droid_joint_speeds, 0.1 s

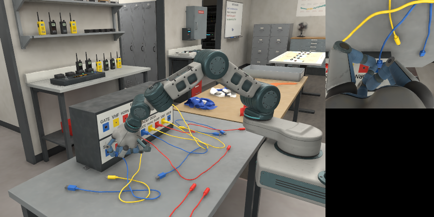R joints 15 -69 50 77 30 31 -11, 661 310 79, 52 -1 -86, 61 70 36, 26, tips 0 -25 127, -23 0 99, 0 20 157, -20 0 157. Torso joints 585. Base. Camera -8 963 571, 54 -78 -31, -83 -56 -2

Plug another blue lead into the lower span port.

[-0.08, 0.16, 0.07, -0.14, -0.02, 0.03, -0.09, 0.93, 0.000, 0.000, 0.000, 0.000, 0.000, 0.000, 0.000, 0.000, 0.000, 0.000, 0.000, 0.000, 0.000, 0.000, 0.000, 0.00]
